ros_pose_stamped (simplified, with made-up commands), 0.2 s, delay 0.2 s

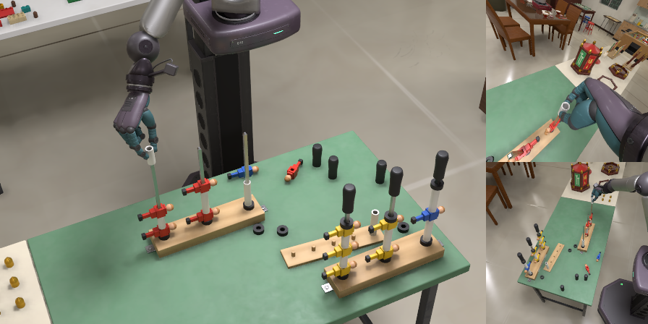R 509 -421 326, 30 17 -94, 50 -87 0, 5, tips 15 33 124, 15 61 125, 7 45 63, -10 43 56, -22 42 51. Base. Camera 1781 -709 1464, -68 28 -68, 41 91 -4
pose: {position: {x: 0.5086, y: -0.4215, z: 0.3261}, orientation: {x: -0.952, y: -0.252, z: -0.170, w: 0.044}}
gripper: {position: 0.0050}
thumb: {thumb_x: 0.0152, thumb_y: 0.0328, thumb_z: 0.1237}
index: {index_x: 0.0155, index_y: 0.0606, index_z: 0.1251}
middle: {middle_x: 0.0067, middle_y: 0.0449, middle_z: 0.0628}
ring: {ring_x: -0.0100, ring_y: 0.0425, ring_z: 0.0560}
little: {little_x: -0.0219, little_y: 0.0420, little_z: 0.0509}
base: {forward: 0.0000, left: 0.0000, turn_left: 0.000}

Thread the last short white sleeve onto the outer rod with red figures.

pose: {position: {x: 0.5080, y: -0.4217, z: 0.2654}, orientation: {x: -0.952, y: -0.252, z: -0.170, w: 0.045}}
gripper: {position: 0.0000}
thumb: {thumb_x: 0.0166, thumb_y: 0.0479, thumb_z: 0.1188}
index: {index_x: 0.0175, index_y: 0.0469, index_z: 0.1204}
middle: {middle_x: 0.0067, middle_y: 0.0449, middle_z: 0.0627}
ring: {ring_x: -0.0103, ring_y: 0.0419, ring_z: 0.0563}
little: {little_x: -0.0215, little_y: 0.0420, little_z: 0.0508}
base: {forward: 0.0001, left: -0.0001, turn_left: 0.000}
